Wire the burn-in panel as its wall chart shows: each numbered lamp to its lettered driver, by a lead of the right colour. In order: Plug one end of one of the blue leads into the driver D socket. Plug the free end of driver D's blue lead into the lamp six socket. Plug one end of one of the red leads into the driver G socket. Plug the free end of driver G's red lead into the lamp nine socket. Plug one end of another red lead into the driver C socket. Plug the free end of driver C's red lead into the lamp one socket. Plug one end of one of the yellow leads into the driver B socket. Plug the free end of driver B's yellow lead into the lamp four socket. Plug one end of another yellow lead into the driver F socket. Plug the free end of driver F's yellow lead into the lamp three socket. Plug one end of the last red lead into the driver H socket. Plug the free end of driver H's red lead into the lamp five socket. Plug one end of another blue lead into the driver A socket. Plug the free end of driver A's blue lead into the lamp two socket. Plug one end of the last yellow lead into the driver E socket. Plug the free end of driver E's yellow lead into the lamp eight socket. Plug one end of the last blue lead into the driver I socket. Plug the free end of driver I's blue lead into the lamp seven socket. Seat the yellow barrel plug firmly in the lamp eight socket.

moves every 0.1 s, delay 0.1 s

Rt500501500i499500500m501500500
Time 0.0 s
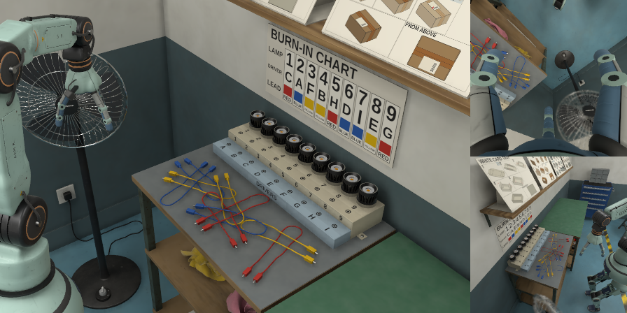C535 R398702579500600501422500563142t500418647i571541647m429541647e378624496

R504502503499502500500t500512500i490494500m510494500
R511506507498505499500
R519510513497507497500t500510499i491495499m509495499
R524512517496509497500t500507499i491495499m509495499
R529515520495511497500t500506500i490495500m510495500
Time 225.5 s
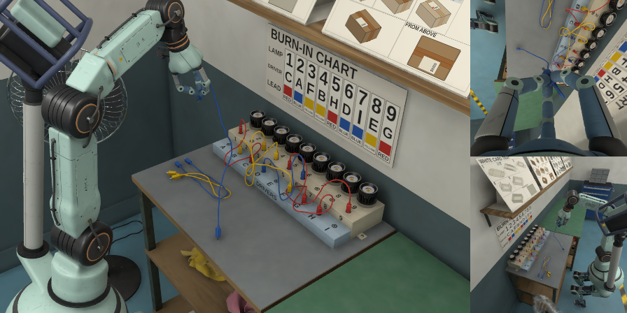C535 R475689592530595512588468536005t500494643i513505645m489504645e411661518

R509524542501500498500
R509525540502500497500
R508527539502500497500
R508529539502500496500
R508531538503499495500
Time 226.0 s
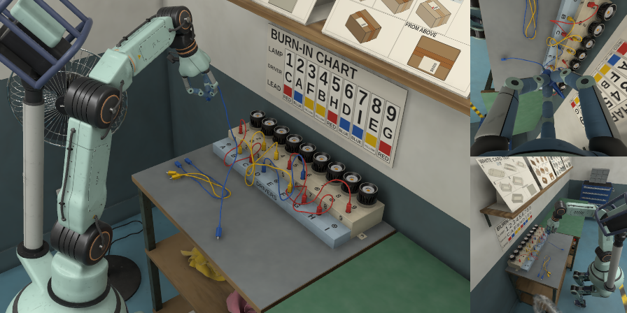C535 R480703614535593513586463535005t500494643i513505645m489504645e418664531

R508531536503499495500
R508532535502500496500
R507534535502500496500
R507536534503500495500
R507535532503500495500
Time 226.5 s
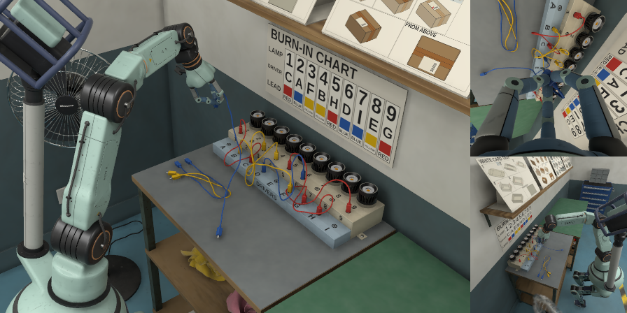C535 R484721634542589516583455533005t500494643i513505645m489504645e423669544

R507536531502499496500
R507538531502499496500
R506538530503500495500
R506539529503500495500
R506540527502500496500
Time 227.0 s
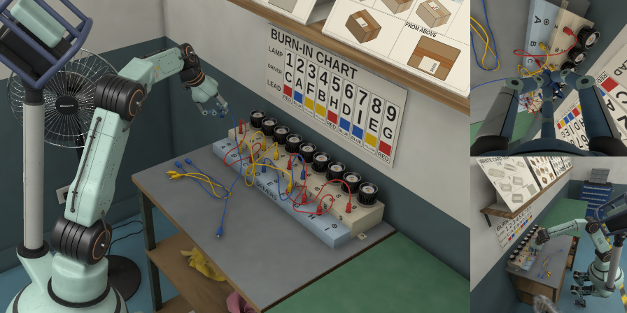C535 R488742651549585519579447532005t500494643i513505645m489504645e427677558

R506541525502499496500
R505542524502499495500
R504542522502500495500
R504538519502500495500
R504533515502500496500
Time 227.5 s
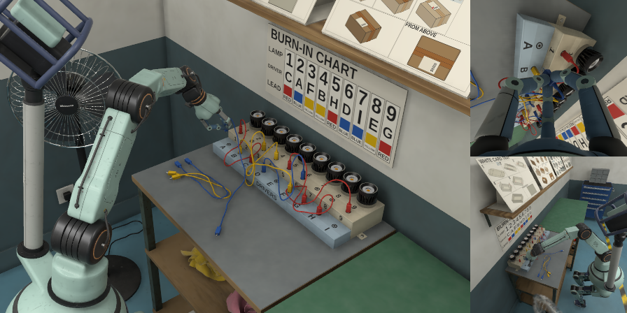C535 R491764664555580522574440530005t500494643i513505645m489504645e430687572

R503526510502500497500
R502518507502499497500
R500510503
hold
R500500500
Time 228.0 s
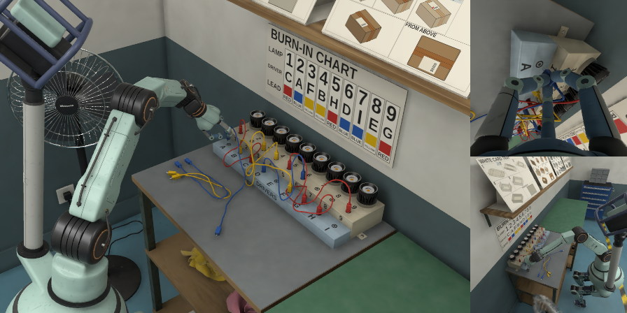C535 R492773667558578524572437529005t500494643i513505645m489504645e431691576

hold
R500501500500500499500
R500504501497500496500
R501507501494500494500
R500508501496501496500
R500506500
